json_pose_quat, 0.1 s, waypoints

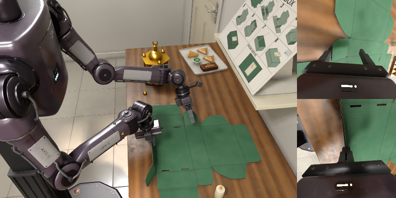R 423 28 908, 17 0 -98, 98 -1 17, 3. L 623 171 900, 25 -41 -87, 0 -90 43, 85. Base. Camera 382 -661 1796, 4 74 -67, 100 -8 -4
{"right": {"position": [0.423, 0.028, 0.908], "rotation": [0.060, 0.709, 0.699, 0.063], "gripper": 0.003}, "left": {"position": [0.623, 0.171, 0.900], "rotation": [0.217, 0.968, 0.028, 0.125], "gripper": 0.085}, "base": [0.000, 0.000, 0.000]}

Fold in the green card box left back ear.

{"right": {"position": [0.423, 0.028, 0.903], "rotation": [0.061, 0.707, 0.702, 0.060], "gripper": 0.000}, "left": {"position": [0.622, 0.161, 0.915], "rotation": [0.215, 0.968, 0.021, 0.127]}, "base": [0.000, 0.000, 0.001]}
